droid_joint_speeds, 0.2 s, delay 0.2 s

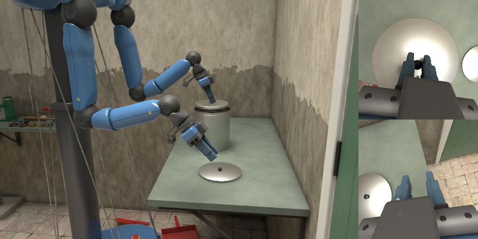R joints 5 -8 113 0 -63 0, 529 -253 171, 67 -6 -74, -8 -100 0, 30. L joints 6 2 124 -2 -103 3, 495 266 246, 40 7 -91, 17 -99 0, 17. Torso joints 769. Base. Camera 589 -1239 584, -17 95 -28, 99 16 -3

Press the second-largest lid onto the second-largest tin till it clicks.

[0.00, 0.00, 0.00, 0.00, 0.00, 0.00, 0.68, 0.01, -0.07, -0.16, 0.01, 0.23, 0.00, 1.00, 0.000, 0.000, 0.000, 0.00]
